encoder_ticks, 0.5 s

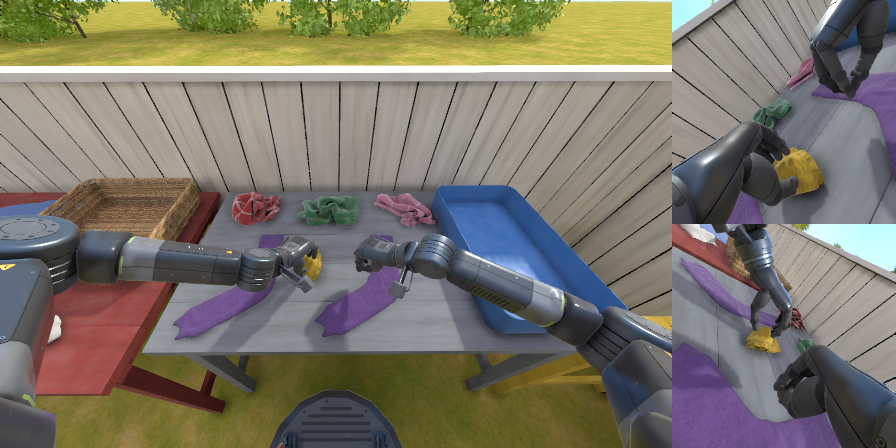R joints 47 47 -64 114 51 -43 11, 448 -74 852, 15 19 -97, 60 76 24, 0, tips 12 44 121, 21 50 126, 4 51 126, -13 51 122, -28 53 109. L joints 86 41 -117 115 11 -46 90, 478 82 838, 23 -11 -97, -87 43 -26, 32, tips 15 -23 124, 21 -70 125, 4 -70 125, -12 -71 121, -28 -72 109. Torso joints 294. Base. Head 0 43. Camera 94 0 1386, 70 0 -71, 0 -100 0
2586,2580,1318,3340,2627,1564,2173,0,12,44,121,21,50,126,4,51,126,-13,51,122,-28,53,109,3025,2513,722,3354,2171,1519,3068,32,15,-23,124,21,-70,125,4,-70,125,-12,-71,121,-28,-72,109,294,0,0,2048,2047,2538

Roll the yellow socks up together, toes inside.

2587,2580,1318,3339,2627,1564,2173,0,12,44,120,22,48,124,4,50,125,-13,51,122,-27,53,109,2928,2546,738,3339,1986,1559,3124,32,15,-23,124,21,-70,125,4,-71,125,-12,-71,121,-28,-73,109,293,0,0,2048,2047,2538
